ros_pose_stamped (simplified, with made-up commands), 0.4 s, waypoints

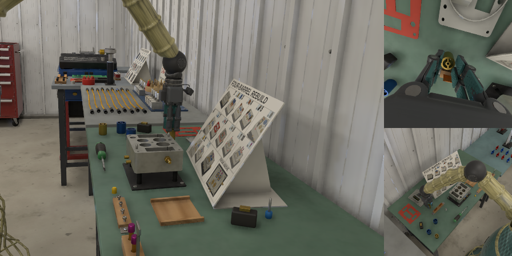R 763 35 72, -1 -1 -100, 2 -100 1, 28. Base. Camera 447 -1247 413, 29 92 -26, 96 -28 6
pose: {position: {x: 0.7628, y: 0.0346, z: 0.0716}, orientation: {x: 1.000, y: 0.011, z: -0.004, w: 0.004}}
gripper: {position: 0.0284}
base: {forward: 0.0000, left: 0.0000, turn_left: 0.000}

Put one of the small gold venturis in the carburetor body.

pose: {position: {x: 0.7216, y: -0.0405, z: 0.1325}, orientation: {x: 0.980, y: 0.196, z: -0.005, w: 0.002}}
gripper: {position: 0.0000}
